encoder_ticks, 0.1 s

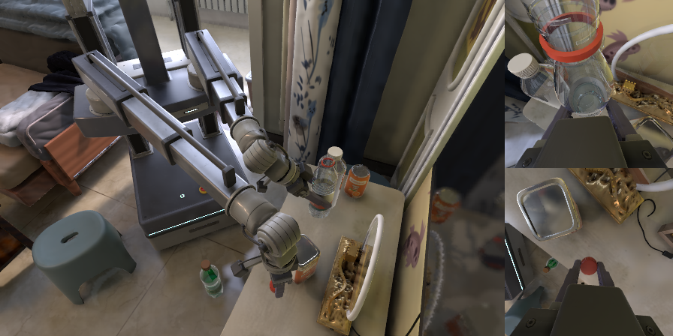R joints -21 200 191 0 -90 -60, 787 120 107, 0 0 -100, 99 -15 0, 31. L joints -1 81 64 -43 -80 79, 639 322 175, 18 67 -72, 96 -27 0, 54. Torso joints 292. Camera 1020 2 809, -64 21 -74, 36 93 -4
1804,200,191,2048,1025,1366,31,2038,81,64,1555,1138,2950,54,292

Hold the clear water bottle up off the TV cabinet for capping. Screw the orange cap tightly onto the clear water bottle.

1804,199,191,2048,1025,1366,25,2038,81,63,1557,1138,2950,48,320
